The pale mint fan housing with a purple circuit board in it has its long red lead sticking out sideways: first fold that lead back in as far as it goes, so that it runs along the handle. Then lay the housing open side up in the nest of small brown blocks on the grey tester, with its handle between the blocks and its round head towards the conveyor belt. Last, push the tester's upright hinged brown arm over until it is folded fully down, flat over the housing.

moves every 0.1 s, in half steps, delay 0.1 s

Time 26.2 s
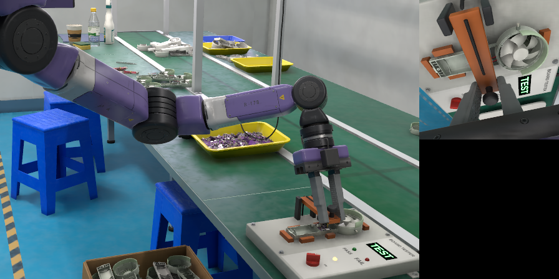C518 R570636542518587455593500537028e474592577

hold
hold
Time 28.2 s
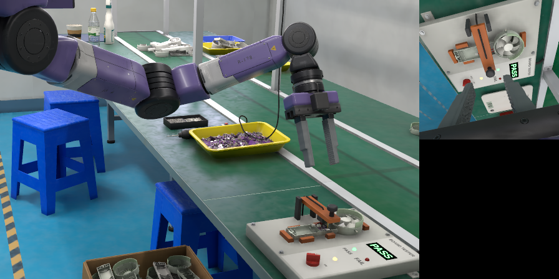C518 R565610555518587454593500536048e473580586

hold
hold
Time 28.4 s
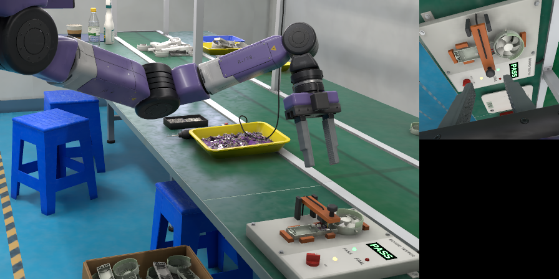C518 R565610555518587454593500536048e473580586

hold
hold
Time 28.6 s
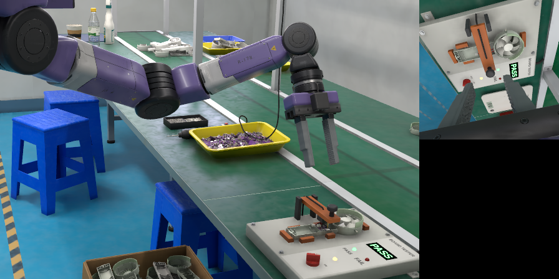C518 R565610555518587454593500536048e473580586

hold
hold
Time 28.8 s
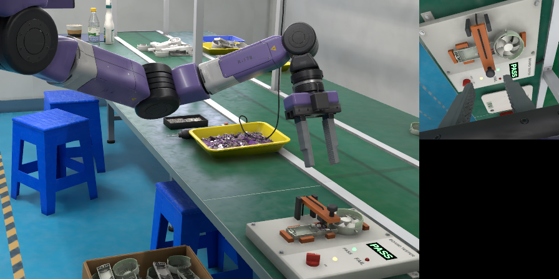C518 R565610555518587454593500536048e473580586

done
